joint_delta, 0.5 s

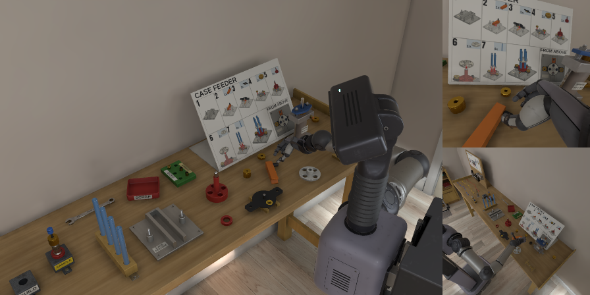R joints 134 105 39 104 -114 -34 70, 494 -426 46, 46 45 -77, 70 -71 0, 18, tips 12 18 105, 12 61 105, 6 37 62, -8 34 55. Torso joints 725. Base. Camera -138 742 1079, 48 -64 -60, -81 -59 -3

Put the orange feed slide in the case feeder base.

R496492454490469547531501t500500500i500500500m500500500r500500500 B500500500
